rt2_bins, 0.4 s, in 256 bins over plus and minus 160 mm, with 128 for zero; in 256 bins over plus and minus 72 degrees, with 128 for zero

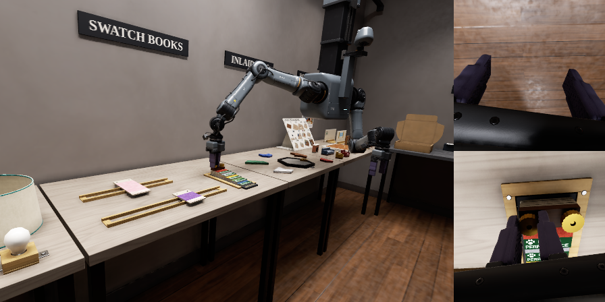R -47 -799 62, 0 0 -100, -32 95 0, 24. L 390 -44 60, 0 0 -100, 0 100 0, 94. Base. Camera 983 -1432 382, -81 55 -20, 55 83 6

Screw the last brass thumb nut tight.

0 128 128 128 128 128 42 219 128 128 128 128 128 128 0 128 128 128
